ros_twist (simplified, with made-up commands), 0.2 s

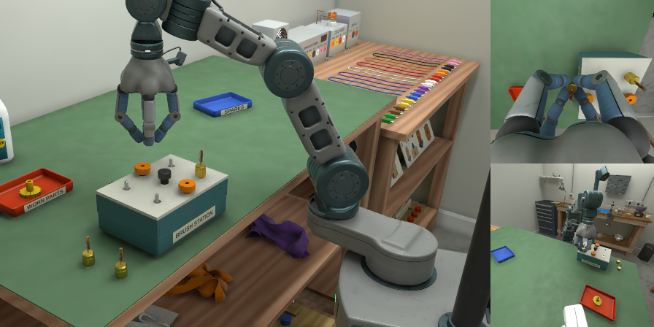R 582 87 1194, 0 0 -100, -43 90 0, 14, tips 0 -17 157, 16 0 157, 0 16 157, -17 0 157. Base. Camera 151 1064 1653, 21 -87 -44, -97 -25 5

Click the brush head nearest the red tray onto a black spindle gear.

twist: {linear: {x: -0.159, y: 0.059, z: 0.023}, angular: {x: 0.00, y: 0.00, z: 0.00}}
gripper: {position: 0.000}
thumb: {thumb_x: 0.000, thumb_y: 0.000, thumb_z: 0.000}
index: {index_x: 0.000, index_y: 0.000, index_z: 0.000}
middle: {middle_x: 0.000, middle_y: 0.000, middle_z: 0.000}
ring: {ring_x: 0.000, ring_y: 0.000, ring_z: 0.000}
cmd_vel: {linear: {x: 0.000, y: 0.000}, angular: {z: 0.00}}
